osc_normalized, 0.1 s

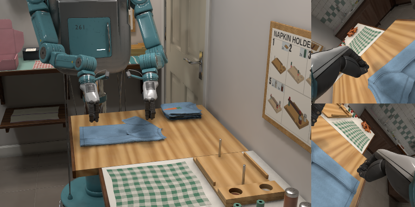R 567 24 110, 0 0 -100, 99 13 0, 0, tips 13 44 121, 23 49 125, 3 49 125. L 559 236 107, 0 0 -100, -100 -4 0, 0, tips 13 -43 123, 22 -50 126, 3 -51 126. Base. Camera 2045 106 684, -94 10 -33, 11 99 -1

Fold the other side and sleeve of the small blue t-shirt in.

[-0.007, -0.002, -0.003, 0.000, 0.000, 0.000, 0.99, 0.000, 0.000, 0.000, 0.000, 0.000, 0.000, 0.000, 0.000, 0.000, -0.011, -0.003, -0.002, 0.000, 0.000, 0.010, 1.00, 0.000, 0.000, 0.000, 0.007, -0.006, 0.001, 0.000, 0.000, 0.000, 0.000, 0.000, 0.000]
